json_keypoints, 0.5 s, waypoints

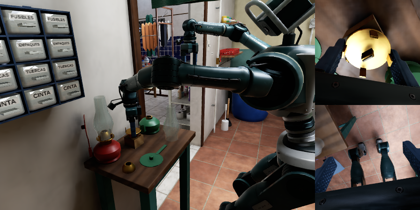R 477 -65 317, 0 0 -100, 0 -100 0, 110. L 548 337 74, 0 0 -100, 74 -67 1, 71. Base. Camera -46 884 459, 60 -74 -32, -79 -61 -5
{"right": {"points": [477.3, -65.2, 436.9, 477.4, -0.1, 316.9, 477.4, -130.1, 316.8]}, "left": {"points": [547.8, 337.8, 194.1, 581.9, 306.6, 74.4, 514.7, 368.0, 73.9]}, "base": [0.0, 0.0, 0.000]}

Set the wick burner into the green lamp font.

{"right": {"points": [477.4, -65.1, 436.9, 477.5, -0.1, 316.9, 477.4, -130.1, 316.9]}, "left": {"points": [550.0, 330.4, 285.1, 580.4, 304.6, 165.1, 520.1, 357.0, 165.1]}, "base": [-0.1, 0.2, 0.000]}
